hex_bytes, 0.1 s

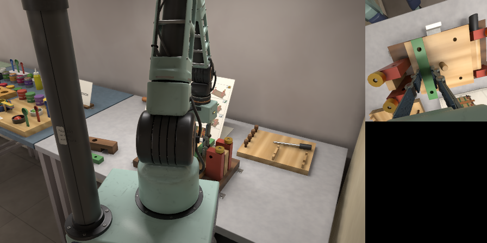R 60 552 874, 1 100 0, -85 0 52, 28. Base. Camera 1500, 0 45 89, 100 0 0

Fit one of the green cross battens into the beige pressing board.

8008008147F3805800FFF800800800
